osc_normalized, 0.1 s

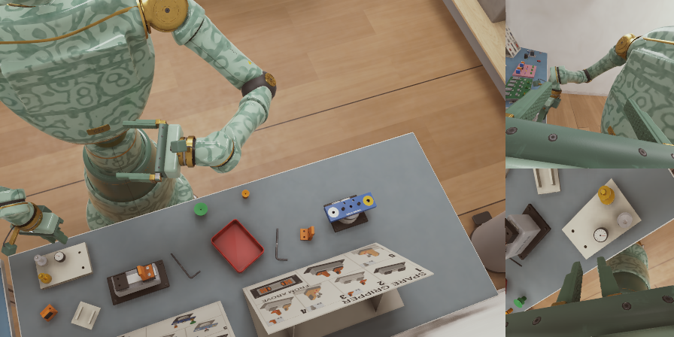R 365 -185 993, 21 20 -96, -44 -86 -27, 24. L 326 65 1300, -37 -93 -7, -93 36 9, 110. Base. Camera 838 122 2288, -35 18 -92, 34 94 5

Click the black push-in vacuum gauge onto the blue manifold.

[0.016, -0.016, -0.018, -0.039, -0.057, 0.201, 0.25, 0.000, 0.000, 0.000, 0.000, 0.000, 0.000, -1.00, 0.000, 0.000, 0.000]
